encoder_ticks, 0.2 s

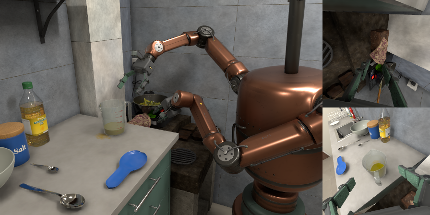R joints -3 125 4 100 -38 33 -25, 642 -387 1097, 66 28 -70, 39 -92 -1, 138. L joints 68 -12 -57 89 34 -64 117, 459 -452 912, 18 -78 -60, 26 -55 79, 45. Torso joints 293. Camera 886 718 1428, -33 -88 -35, -93 36 0
2009,3473,2092,3185,1611,2425,1769,138,2823,1912,1394,3057,2437,1320,3384,45,293

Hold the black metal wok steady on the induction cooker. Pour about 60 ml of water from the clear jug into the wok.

2088,3457,2055,3192,1577,2451,1798,138,2835,1911,1397,3071,2431,1304,3392,45,270
